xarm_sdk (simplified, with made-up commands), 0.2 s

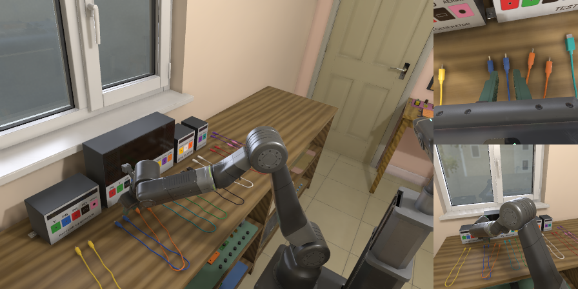R 629 275 74, 42 -3 -91, -7 -100 0, 24. Base. Camera 7 811 851, 42 -74 -52, -83 -55 11
arm.set_servo_cartesian([628.8, 274.7, 74.0, 179.9, -24.9, -4.0])
arm.set_gripper_position(185)
base.move(0.0, 0.0, 0.0)

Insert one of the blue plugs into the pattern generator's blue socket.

arm.set_servo_cartesian([636.3, 273.4, 44.3, 179.9, -24.9, -4.0])
base.move(-0.1, -0.1, 0.0)
